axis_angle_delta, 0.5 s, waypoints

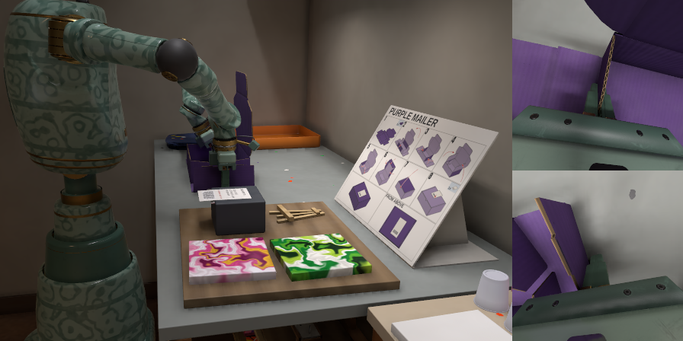R 435 -218 835, 0 4 -100, -1 -100 -4, 0. L 469 135 838, 48 1 -88, 0 -100 -1, 3. Base. Camera 265 -1495 1237, 19 95 -26, 98 -20 1

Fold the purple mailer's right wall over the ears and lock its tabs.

right position: 0.1 0.7 0.1; rotation: -1.00 -0.06 -0.02 1.9; gripper: 0.0
left position: 0.0 -0.1 -0.8; rotation: 0.09 0.14 -0.99 0.7; gripper: 0.0
base: 0.0 0.0 0.0
